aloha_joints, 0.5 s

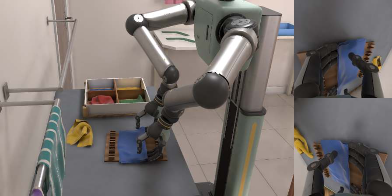R joints 86 -14 -128 109 -74 -37 44, 387 28 35, 47 -4 -88, -88 10 -47, 28, tips 0 -23 145, 23 22 147, 0 22 147, -23 22 146. L joints 75 56 -123 130 -32 -56 -49, 403 216 34, 46 -5 -89, 88 -10 46, 27, tips 0 24 145, 23 -22 146, 0 -22 146, -23 -22 146. Torso joints 802. Base. Camera 576 1256 800, -15 -89 -44, -99 15 3
[1.305, 0.985, -2.142, 2.263, -0.559, -0.978, -0.856, 0.22, 0.000, 0.024, 0.145, 0.023, -0.022, 0.146, 0.000, -0.022, 0.146, -0.023, -0.022, 0.146, 1.508, -0.246, -2.240, 1.894, -1.295, -0.641, 0.768, 0.22, 0.000, -0.023, 0.145, 0.023, 0.022, 0.147, 0.000, 0.022, 0.147, -0.023, 0.022, 0.146, 0.802, 0.000, 0.000, 0.000]

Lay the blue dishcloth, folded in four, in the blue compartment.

[1.308, 0.995, -2.140, 2.284, -0.576, -0.988, -0.843, 0.22, 0.000, 0.023, 0.145, 0.023, -0.022, 0.146, 0.000, -0.022, 0.146, -0.023, -0.022, 0.146, 1.512, -0.253, -2.232, 1.908, -1.315, -0.636, 0.792, 0.22, 0.000, -0.024, 0.144, 0.023, 0.021, 0.146, 0.000, 0.023, 0.147, -0.023, 0.022, 0.146, 0.802, 0.000, 0.000, 0.000]
